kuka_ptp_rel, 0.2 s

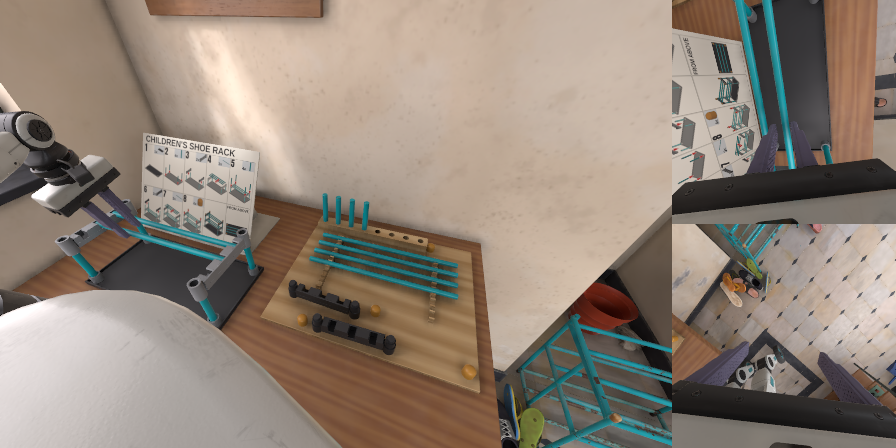R joints 30 107 -17 123 -70 93 -118, 300 -420 266, 0 0 -100, -57 -82 0, 128. L joints 116 120 -98 78 79 -90 -111, 182 752 158, 20 7 -98, -91 -35 -21, 25. Torso joints 395. Base. Head 40 40. Camera 135 55 574, 59 49 -64, 64 -77 0

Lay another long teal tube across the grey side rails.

R: PTP_REL {A1 0.02, A2 0.00, A3 -0.16, A4 0.09, A5 -0.09, A6 -0.14, A7 0.04}
L: PTP_REL {A1 0.22, A2 -1.03, A3 2.83, A4 2.47, A5 -0.39, A6 -4.05, A7 2.94}
SET_torso({t1 0.9})
